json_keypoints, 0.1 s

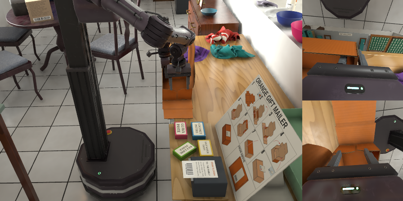R 401 -118 822, 4 1 -100, -100 0 -4, 72. L 343 105 770, 8 0 -100, 0 100 0, 29. Base. Camera 314 -1296 1560, -4 82 -57, 100 2 -4
{"right": {"points": [396.5, -119.3, 941.7, 447.0, -117.9, 823.5, 355.1, -118.0, 820.0]}, "left": {"points": [332.9, 104.7, 889.2, 342.8, 129.5, 769.6, 342.8, 80.4, 769.6]}, "base": [0.0, 0.0, 0.000]}

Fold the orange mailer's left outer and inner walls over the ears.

{"right": {"points": [395.1, -121.3, 933.1, 445.4, -120.7, 814.7, 353.0, -120.9, 811.6]}, "left": {"points": [332.7, 110.5, 887.8, 342.5, 134.6, 768.1, 342.6, 85.8, 768.3]}, "base": [0.0, 0.3, 0.001]}
